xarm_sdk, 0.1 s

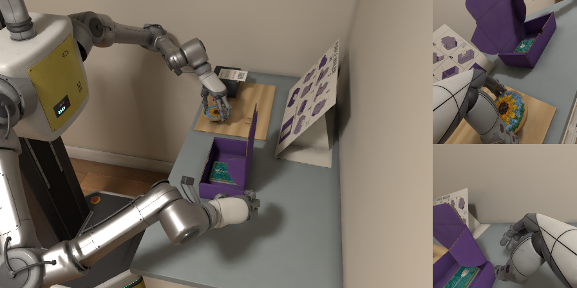R 682 -167 928, -8 79 -61, 99 14 5, 39, tips 14 23 134, 25 79 135, 6 78 135, -11 79 131. L 518 271 858, 2 -1 -100, -86 50 -2, 84, tips 11 -3 134, 25 -104 137, 7 -103 135, -11 -46 60. Base. Camera 773 -782 1689, -17 72 -68, 97 22 -1
right.set_servo_cartesian([682.3, -167.1, 928.4, 175.1, -52.2, 102.0])
right.set_gripper_position(324)
right.move_thumb(14.0, 22.8, 133.8)
right.move_index(24.6, 78.7, 135.2)
right.move_middle(6.2, 78.4, 135.4)
right.move_ring(-11.0, 79.1, 131.1)
left.set_servo_cartesian([517.9, 270.9, 858.1, -178.8, 0.2, -120.2])
left.set_gripper_position(692)
left.move_thumb(10.7, -2.6, 134.1)
left.move_index(25.4, -103.9, 136.8)
left.move_middle(7.1, -102.5, 135.0)
left.move_ring(-11.2, -46.4, 59.9)
base.move(0.0, 0.0, 0.0)

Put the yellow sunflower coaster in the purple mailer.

right.set_servo_cartesian([682.2, -167.3, 928.5, 175.1, -52.2, 102.0])
right.move_thumb(13.9, 23.0, 133.8)
right.move_index(24.4, 78.4, 135.8)
right.move_middle(6.1, 78.5, 135.3)
left.set_servo_cartesian([518.6, 267.6, 903.6, -178.9, 0.1, -122.6])
left.set_gripper_position(571)
left.move_thumb(7.7, -17.7, 134.1)
left.move_index(25.1, -101.9, 137.6)
left.move_middle(6.9, -89.7, 134.3)
left.move_ring(-11.2, -46.5, 59.8)
base.move(0.1, 0.1, 0.0)
